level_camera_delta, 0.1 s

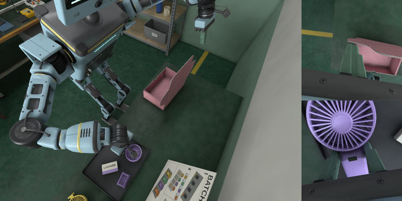R -116 791 181, 0 100 0, -54 0 -84, 43. L 278 487 644, 19 97 -16, -62 0 -79, 0. Base. Camera 1596, 2 86 51, 100 -2 0

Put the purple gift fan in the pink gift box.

R500490500500500500481 L500500500
